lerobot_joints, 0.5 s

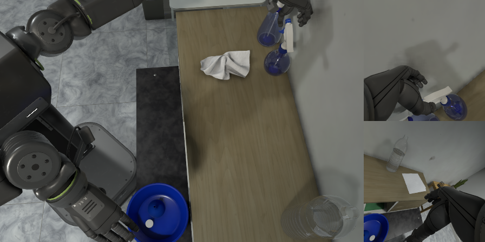R joints 133 14 -109 106 -89 72 -89, 473 35 625, 0 0 -100, 100 0 0, 81, tips 13 -10 103, 18 89 104, 3 90 105, -11 90 102, -24 88 86. L joints 47 85 -30 66 65 -66 22, 459 718 551, 6 5 -100, -72 -69 -7, 43, tips 12 -12 104, 18 -67 106, 3 -67 105, -11 -67 102, -23 -69 91. Torso joints 642. Camera 613 83 1174, -28 29 -91, 75 66 -2
{"right_j1.pos": 132.8, "right_j2.pos": 14.0, "right_j3.pos": -108.9, "right_j4.pos": 106.2, "right_j5.pos": -89.4, "right_j6.pos": 71.6, "right_j7.pos": -88.8, "right_grip.pos": 100, "right_thumb_x.pos": 12.5, "right_thumb_y.pos": -10.3, "right_thumb_z.pos": 103.3, "right_index_x.pos": 17.8, "right_index_y.pos": 89.0, "right_index_z.pos": 104.3, "right_middle_x.pos": 3.3, "right_middle_y.pos": 89.6, "right_middle_z.pos": 105.3, "right_ring_x.pos": -10.6, "right_ring_y.pos": 89.9, "right_ring_z.pos": 102.2, "right_little_x.pos": -23.7, "right_little_y.pos": 87.8, "right_little_z.pos": 85.8, "left_j1.pos": 47.3, "left_j2.pos": 85.1, "left_j3.pos": -29.5, "left_j4.pos": 65.7, "left_j5.pos": 64.8, "left_j6.pos": -65.9, "left_j7.pos": 22.1, "left_grip.pos": 53, "left_thumb_x.pos": 12.0, "left_thumb_y.pos": -11.6, "left_thumb_z.pos": 104.2, "left_index_x.pos": 17.9, "left_index_y.pos": -66.8, "left_index_z.pos": 105.5, "left_middle_x.pos": 2.9, "left_middle_y.pos": -66.7, "left_middle_z.pos": 104.7, "left_ring_x.pos": -10.6, "left_ring_y.pos": -66.8, "left_ring_z.pos": 102.3, "left_little_x.pos": -22.9, "left_little_y.pos": -69.0, "left_little_z.pos": 91.4, "t1.pos": 641.7}

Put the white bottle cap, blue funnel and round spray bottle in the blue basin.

{"right_j1.pos": 132.8, "right_j2.pos": 14.0, "right_j3.pos": -108.9, "right_j4.pos": 106.1, "right_j5.pos": -89.3, "right_j6.pos": 71.6, "right_j7.pos": -88.9, "right_grip.pos": 100, "right_thumb_x.pos": 12.5, "right_thumb_y.pos": -10.3, "right_thumb_z.pos": 103.3, "right_index_x.pos": 17.8, "right_index_y.pos": 89.0, "right_index_z.pos": 104.3, "right_middle_x.pos": 3.3, "right_middle_y.pos": 89.6, "right_middle_z.pos": 105.3, "right_ring_x.pos": -10.6, "right_ring_y.pos": 89.9, "right_ring_z.pos": 102.2, "right_little_x.pos": -23.7, "right_little_y.pos": 87.8, "right_little_z.pos": 85.8, "left_j1.pos": 47.1, "left_j2.pos": 84.1, "left_j3.pos": -29.5, "left_j4.pos": 63.9, "left_j5.pos": 63.3, "left_j6.pos": -64.5, "left_j7.pos": 21.9, "left_grip.pos": 52, "left_thumb_x.pos": 12.1, "left_thumb_y.pos": -11.6, "left_thumb_z.pos": 104.2, "left_index_x.pos": 17.8, "left_index_y.pos": -66.8, "left_index_z.pos": 104.7, "left_middle_x.pos": 3.0, "left_middle_y.pos": -66.7, "left_middle_z.pos": 104.7, "left_ring_x.pos": -10.4, "left_ring_y.pos": -66.1, "left_ring_z.pos": 102.4, "left_little_x.pos": -22.8, "left_little_y.pos": -69.0, "left_little_z.pos": 91.3, "t1.pos": 641.7}
